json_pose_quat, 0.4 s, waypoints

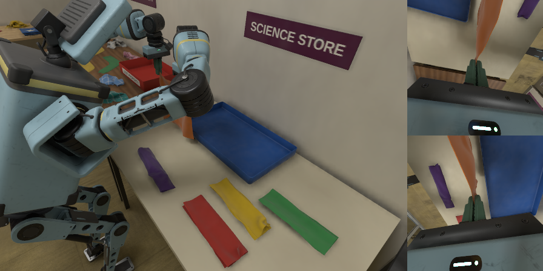R 505 -190 290, 0 0 -100, 100 -7 0, 2. L 521 50 288, 0 0 -100, -100 7 0, 2. Base. Camera -14 -845 714, 54 58 -62, 74 -67 2
{"right": {"position": [0.505, -0.190, 0.290], "rotation": [0.000, -0.730, -0.684, -0.001], "gripper": 0.002}, "left": {"position": [0.521, 0.050, 0.288], "rotation": [0.000, -0.680, 0.733, 0.000], "gripper": 0.002}, "base": [0.000, 0.000, 0.000]}

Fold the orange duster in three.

{"right": {"position": [0.505, -0.193, 0.290], "rotation": [0.000, -0.730, -0.683, -0.001], "gripper": 0.003}, "left": {"position": [0.522, 0.053, 0.289], "rotation": [0.001, -0.680, 0.733, 0.000], "gripper": 0.003}}
